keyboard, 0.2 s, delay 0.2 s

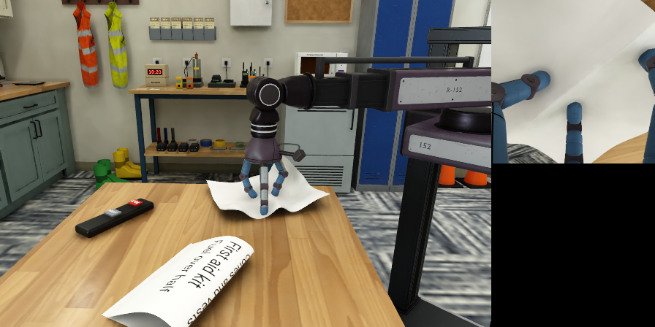R 42 346 810, 0 100 0, -86 0 -51, 76, tips 0 -36 146, 70 40 146, -17 12 146. Camera 1260, 0 31 95, 100 -1 0

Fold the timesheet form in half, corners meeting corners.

> d6 w4 q8
